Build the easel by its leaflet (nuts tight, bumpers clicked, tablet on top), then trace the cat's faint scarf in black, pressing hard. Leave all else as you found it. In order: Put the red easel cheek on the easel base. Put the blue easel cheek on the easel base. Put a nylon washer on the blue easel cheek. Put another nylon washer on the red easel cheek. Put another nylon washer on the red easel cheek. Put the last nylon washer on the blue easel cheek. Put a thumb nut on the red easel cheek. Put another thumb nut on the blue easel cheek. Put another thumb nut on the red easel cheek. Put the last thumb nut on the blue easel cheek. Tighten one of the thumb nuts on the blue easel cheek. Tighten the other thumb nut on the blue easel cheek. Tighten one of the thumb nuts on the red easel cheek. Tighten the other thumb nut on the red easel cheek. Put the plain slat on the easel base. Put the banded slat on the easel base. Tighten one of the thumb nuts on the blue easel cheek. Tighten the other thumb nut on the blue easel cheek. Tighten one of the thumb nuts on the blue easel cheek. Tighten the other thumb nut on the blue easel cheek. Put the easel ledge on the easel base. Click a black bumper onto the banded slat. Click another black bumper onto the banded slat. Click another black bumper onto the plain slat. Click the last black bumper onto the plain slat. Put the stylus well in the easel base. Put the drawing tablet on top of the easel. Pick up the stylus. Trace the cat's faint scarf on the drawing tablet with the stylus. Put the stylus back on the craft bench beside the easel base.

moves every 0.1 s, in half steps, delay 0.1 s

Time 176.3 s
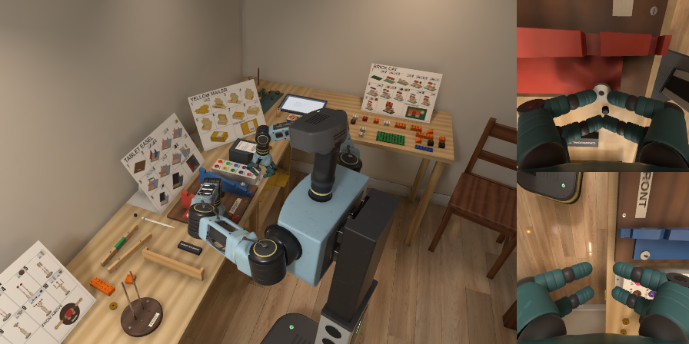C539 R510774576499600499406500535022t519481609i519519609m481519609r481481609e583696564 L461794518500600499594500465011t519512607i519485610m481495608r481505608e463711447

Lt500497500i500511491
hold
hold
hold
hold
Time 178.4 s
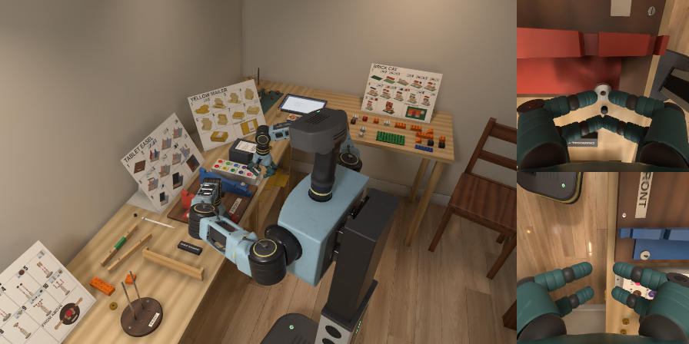C539 R510774576499600499406500535022t519481609i519519609m481519609r481481609e583696564 L461794518501600499594499465011t519513609i519486608m481495608r481505608e463712447

L500500496
L502500496
hold
hold
L502498498
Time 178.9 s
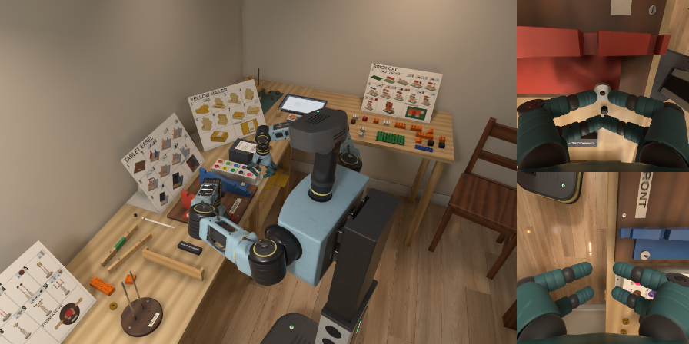C539 R510774576499600499406500535022t519481609i519519609m481519609r481481609e583696564 L461794518501600499594499465011t519513609i519486608m481495608r481505608e463712447

hold
L500500500
hold
L498500496
hold
L500502496
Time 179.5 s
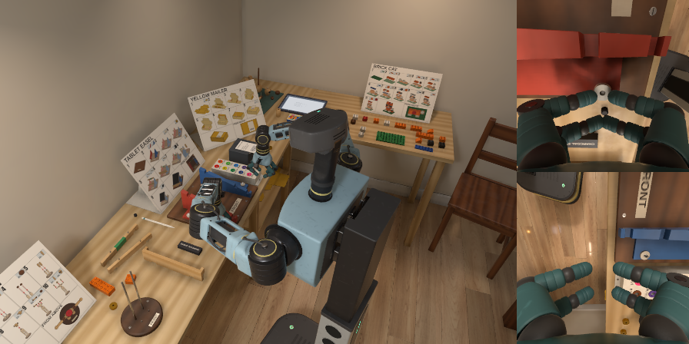C539 R510774576499600499406500535022t519481609i519519609m481519609r481481609e583696564 L461795518501600499594499465011t519513609i519486608m481495608r481505608e463712447

L502504496
L502508496
L502512496
L500514496
L500514496
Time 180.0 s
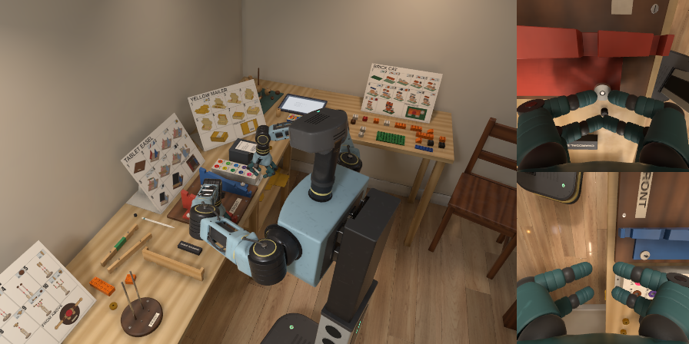C539 R510774576499600499406500535022t519481609i519519609m481519609r481481609e583696564 L461796518501600498594499465011t519513609i519486608m481495608r481505608e464713447

L500510496
L500506498
hold
hold
hold
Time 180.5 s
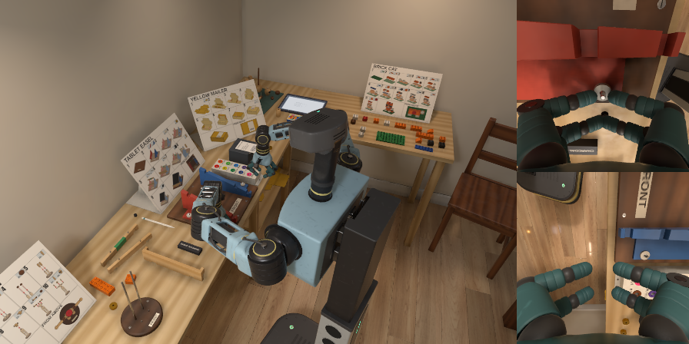C539 R510774576499600499406500535022t519481609i519519609m481519609r481481609e583696564 L461798518501600499594499465011t519513609i519486608m481495608r481505608e464714447

Lt500496498i500505497m500505497r500495497
Lt500499500i500501500m500501500r500499500
Lt500502500i500498500m500498500r500502500
Lt500504500i500496500m500496500r500504500
Lt500507500i500493500m500490499r500510499
Lt500504500i500497500m500489500r500511500
hold
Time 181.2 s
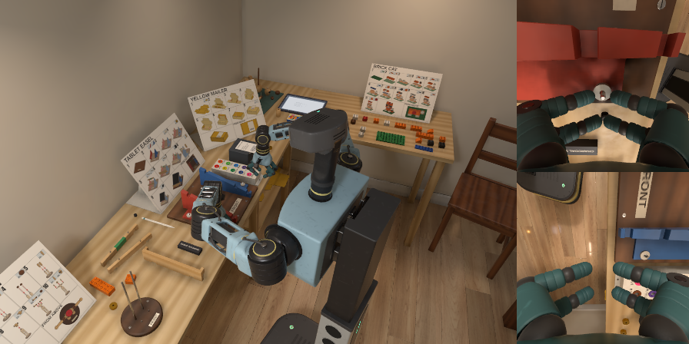C539 R510774576499600499406500535022t519481609i519519609m481519609r481481609e583696564 L461798518501600499594499465020t519518609i519481609m481488608r481512608e464714447

hold
hold
hold
L502478496
L500456496
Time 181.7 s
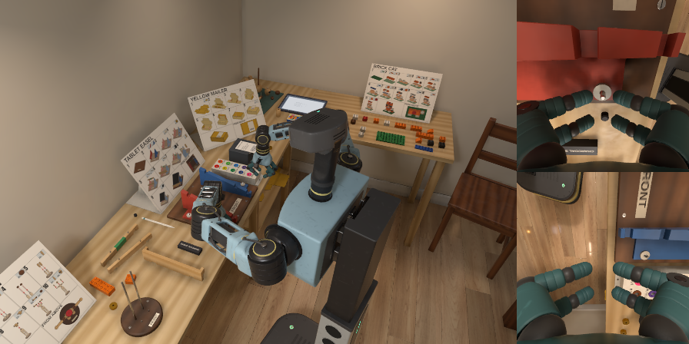C539 R510774576499600499406500535022t519481609i519519609m481519609r481481609e583696564 L461798518501600499594499465021t519519609i519481608m481481609r481518609e464714447

L500436496
L500432496
L500448498500500498500e490470495
hold
hold
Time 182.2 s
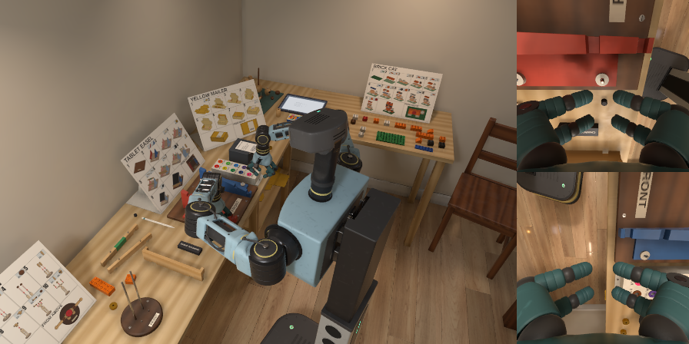C539 R510774576499600499406500535022t519481609i519519609m481519609r481481609e583696564 L461787518501600499594499465021t519519609i519481608m481481609r481519609e461707445

hold
hold
Lt500502503i500498503m500498503r500502503
Lt500512513i500489513m500488513r500512513
Lt500527521i500471522m500471522r500529522
Lt500537518i500460519m500460519r500540519
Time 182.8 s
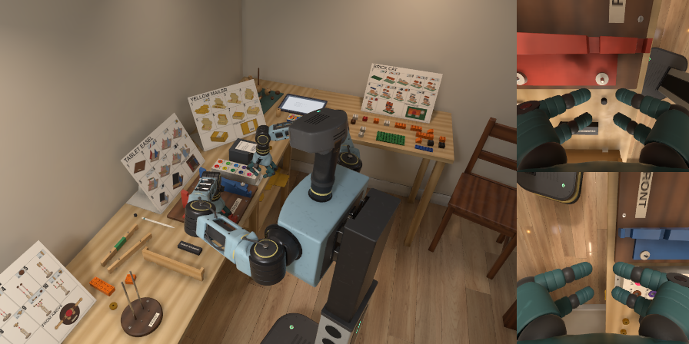C539 R510774576499600499406500535022t519481609i519519609m481519609r481481609e583696564 L461787518502600499594498465045t519531622i519470621m481470621r481530621e461707446

Lt500534509i500465510m500465510r500535510
Li500480502m500479502r500521502
Lt500509499i500490499m500490499r500510499
Li500495500
Li500497500m500498500
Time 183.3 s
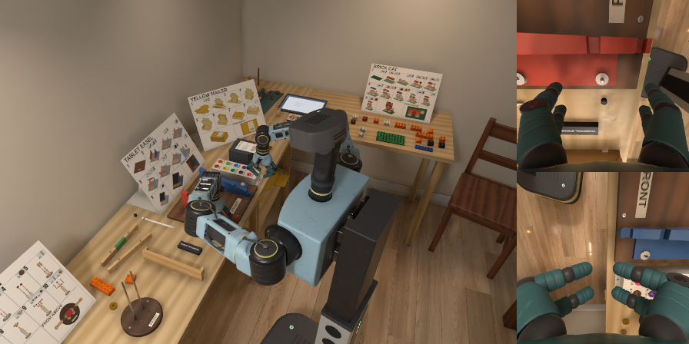C539 R510774576499600499406500535022t519481609i519519609m481519609r481481609e583696564 L461787518502600499594498465112t519566631i519435631m481435631r481565631e461707446

R503488488 L505492488500512500500t500488500i500512500m500512500r500488500
R511470471496500502500 L510482475502534500500i500512500r500488500
R519446450494500503500 L516472463502556500500t500488500i500511500m500511500r500489500
R525424430487500505500 L516470459502568500500t500489499i500510499m500510499r500490499
R530412417485500505500 L516470459500572500500t500488500i500511500m500511500r500489500e476476474
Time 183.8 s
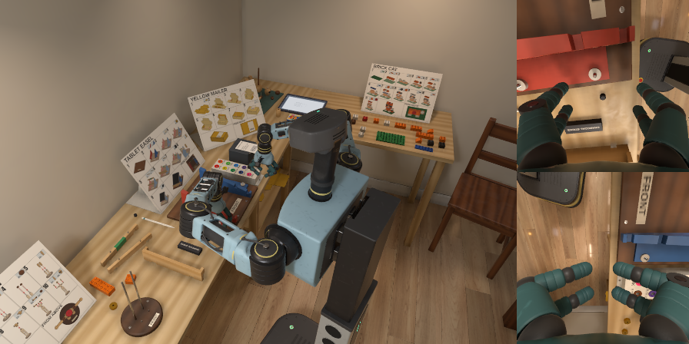C539 R512768571498600497406499535022t519481609i519519609m481519609r481481609e586695563 L463784515501600499584499446090t519552631i519446631m481447631r481553631e458705442

R533406411482500504500 L514472463500574500500t500488500i500511500m500511500r500489500e480474476
R533408411483500504500 L513474465500574500500t500494500i500512500m500512500r500488500
R530412417484500502500 L515474465500574500500t500495500i500504500m500504500r500496500
R525432434488500501500 L516472461500574500500t500496500i500504500m500504500r500496500
R514458459 L516468457500572500500t500498500i500502500m500502500r500498500
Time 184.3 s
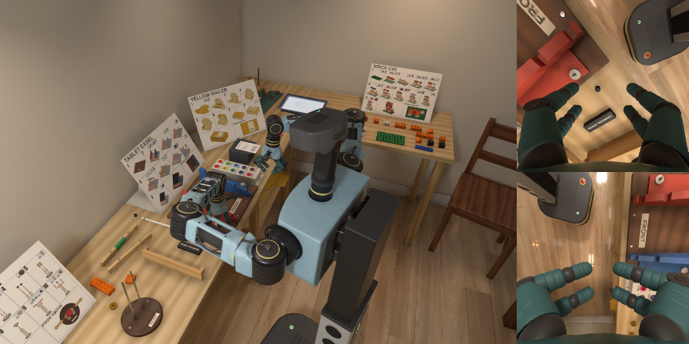C539 R518748552494599486406499535022t519481609i519519609m481519609r481481609e598693561 L466777507500600500539500408062t519538631i519460631m481460631r481539631e452699435

L514472461500560498500t500494499i500510499m500510499r500490499
L508482475500536498500t500498500i500503500m500503500r500497500
Lt500493500i500510499m500510499r500490499
L502498496498504500500t500502500i500498500m500498500r500503500
Lt500503500m500497500r500503500
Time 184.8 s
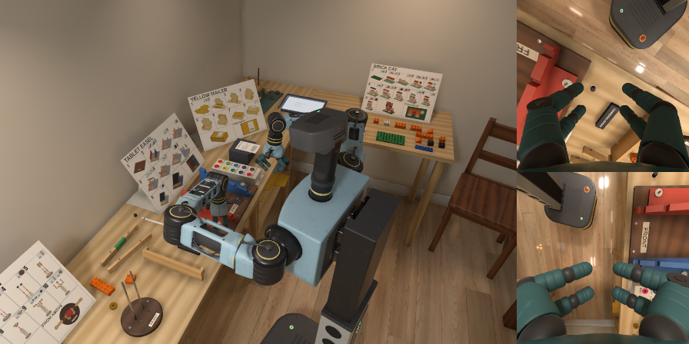C539 R519746550494599484406501535022t519481609i519519609m481519609r481481609e599693561 L468774502501600500513500401048t519533631i519468631m481468631r481532631e449698430

hold
hold
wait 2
R498498498
hold
hold
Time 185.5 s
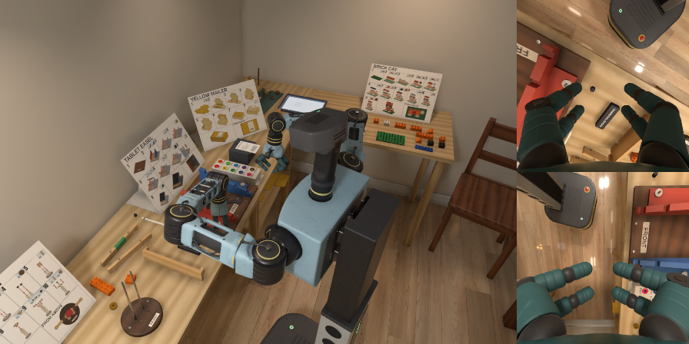C539 R519746550495599484406501535022t519481609i519519609m481519609r481481609e599693561 L468774502500600500513499401056t519536631i519464631m481464631r481536631e449698431

hold
hold
B503505500
B507513500
B513523500
B518533500
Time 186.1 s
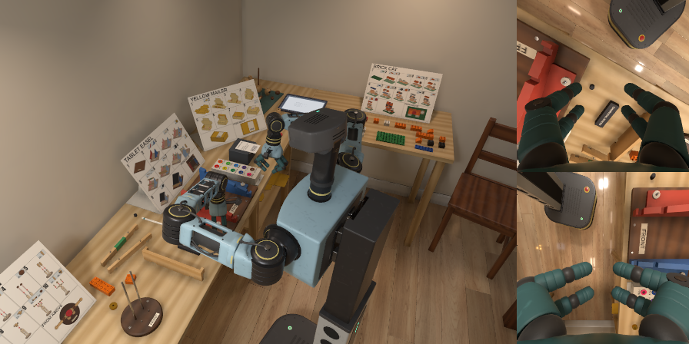C539 R515746548494598483406500535022t519481609i519519609m481519609r481481609e593693559 L464774500500600499513499401056t519536631i519464631m481464631r481536631e445698428

B523542500
B527549501
B530554501
B532558500
B534561500
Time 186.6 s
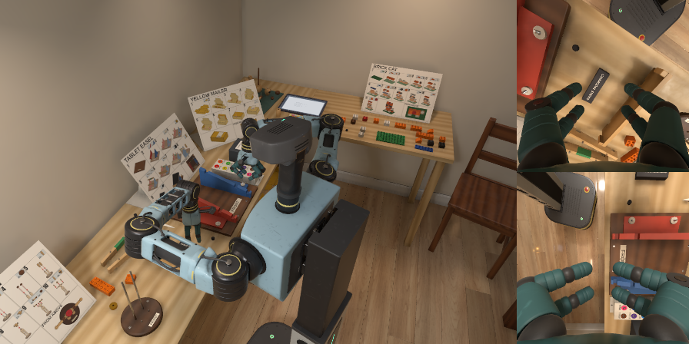C539 R491746537495599484406501535022t519481609i519519609m481519609r481481609e573693549 L441774489500600500513499401056t519536631i519464631m481464631r481536631e425698419

B535563501
B535562501
B533560500
B531555500
B527550500
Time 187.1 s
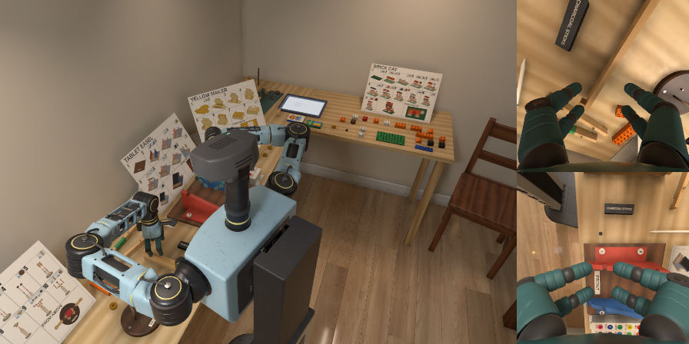C539 R455746520495599484406501535022t519481609i519519609m481519609r481481609e536693531 L405774472501600500513500401056t519536631i519464631m481464631r481536631e387698400

B524543501
B519535500
B514526500
B509516500
hold
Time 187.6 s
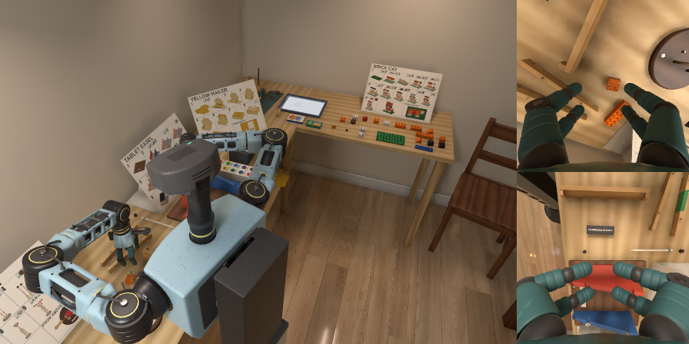C539 R438746511495599484406501535022t519481609i519519609m481519609r481481609e519693523 L388774463501600500513500401056t519536631i519464631m481464631r481536631e370698392

hold
hold
hold
hold
hold
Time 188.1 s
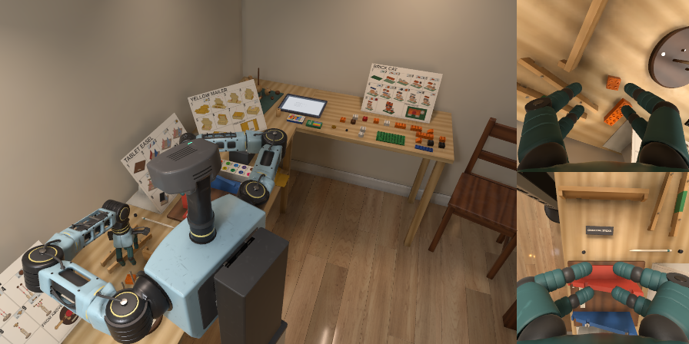C539 R439746512494598484406500535022t519481609i519519609m481519609r481481609e518693523 L389774464500600499513499401056t519536631i519464631m481464631r481536631e370698392

hold
hold
L501498492
L487500467
L472504435
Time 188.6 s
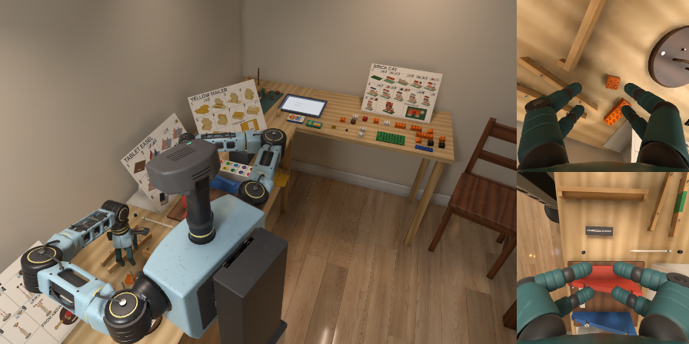C539 R439746512494598484406501535022t519481609i519519609m481519609r481481609e518693523 L388774462500600500513500401056t519536631i519464631m481464631r481536631e369697391

L458506397
L448508372e465490384
L445512360500502500500e471490369
L447520364e482494374
L459534389
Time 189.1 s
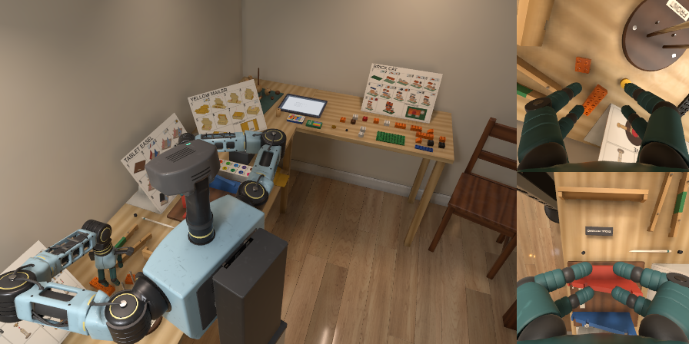C539 R438746512494598484406501535022t519481609i519519609m481519609r481481609e518693523 L377776438500600501513501401056t519536631i519464631m481464631r481536631e362696367

L469546423
L482538458
L494522481
hold
hold
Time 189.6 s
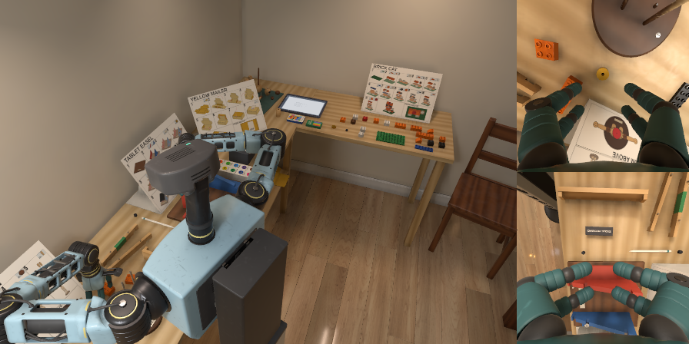C539 R438746512495599484406501535022t519481609i519519609m481519609r481481609e518693523 L373783428500600500513500401056t519537631i519464631m481464631r481536631e362698358

hold
hold
hold
L500526498t500495500i500505500m500505500r500495500
L500552498
L502574498t500495500i500505500m500505500r500495500
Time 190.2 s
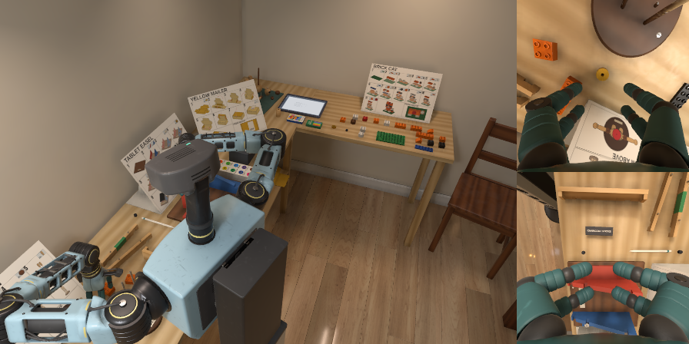C539 R439746512495599484406501535022t519481609i519519609m481519609r481481609e518693523 L373786428500600500513500401050t519533631i519467631m481467631r481533631e362700359

L502578500t500495500i500505500m500505500r500495500
L502568500t500495500i500505500m500505500r500495500
L500554498t500495500i500505500m500505500r500495500
L502532498502500502500t500495500i500505500m500505500r500495500
Lt500495500i500505500m500505500r500495500
